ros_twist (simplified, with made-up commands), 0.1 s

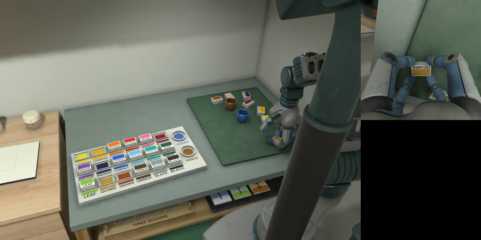R 381 -236 27, 0 -1 -100, 89 -46 0, 42, tips 0 -30 157, 31 0 157, 0 31 157, -32 0 157. Base. Camera -250 427 774, 72 -31 -62, -39 -92 0

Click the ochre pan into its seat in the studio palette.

twist: {linear: {x: -0.001, y: 0.014, z: 0.100}, angular: {x: 0.00, y: 0.00, z: 0.09}}
gripper: {position: 0.027}
thumb: {thumb_x: 0.000, thumb_y: 0.000, thumb_z: 0.000}
index: {index_x: 0.000, index_y: 0.000, index_z: 0.000}
middle: {middle_x: 0.000, middle_y: 0.000, middle_z: 0.000}
ring: {ring_x: 0.000, ring_y: 0.000, ring_z: 0.000}
cmd_vel: {linear: {x: 0.000, y: 0.000}, angular: {z: 0.00}}
